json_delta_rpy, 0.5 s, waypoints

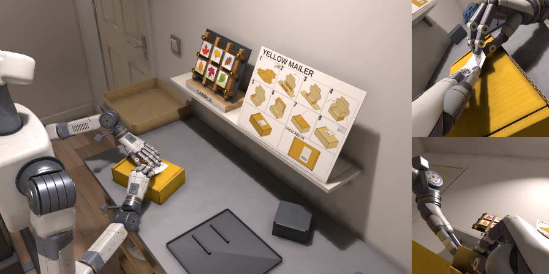R 450 34 924, 77 59 -24, 19 15 97, 0, tips 14 39 124, 20 51 125, 4 50 125, -12 52 121, -28 49 110. L 477 146 866, 5 -11 -99, -38 91 -12, 32, tips 55 -104 75, 27 -145 94, 5 -157 98, -18 -146 96, -40 -123 85. Base. Camera -51 -1027 1899, 49 65 -58, 79 -61 -1

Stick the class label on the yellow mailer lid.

{"right": {"position": {"x": 1.3, "y": 0.6, "z": -0.4}, "rotation": {"roll": 0.0, "pitch": 0.1, "yaw": 0.0}, "thumb": {"thumb_x": 0.7, "thumb_y": 5.7, "thumb_z": -1.7}, "index": {"index_x": -0.1, "index_y": -6.1, "index_z": -2.4}, "middle": {"middle_x": -0.6, "middle_y": -1.2, "middle_z": -0.6}, "ring": {"ring_x": 0.0, "ring_y": 0.4, "ring_z": 0.5}, "little": {"little_x": 0.1, "little_y": 0.0, "little_z": 0.0}}, "left": {"position": {"x": -1.1, "y": 1.1, "z": -6.3}, "rotation": {"roll": 1.9, "pitch": 0.9, "yaw": 0.0}, "grip": 0.18, "thumb": {"thumb_x": 0.1, "thumb_y": -0.4, "thumb_z": 0.3}, "index": {"index_x": -0.1, "index_y": 4.5, "index_z": 4.8}, "middle": {"middle_x": -1.2, "middle_y": 6.5, "middle_z": 7.6}, "ring": {"ring_x": 0.0, "ring_y": 1.0, "ring_z": 2.0}, "little": {"little_x": -0.6, "little_y": -0.3, "little_z": -0.6}}, "base": {"forward": 0.0, "left": -0.1, "turn_left": 0.0}}
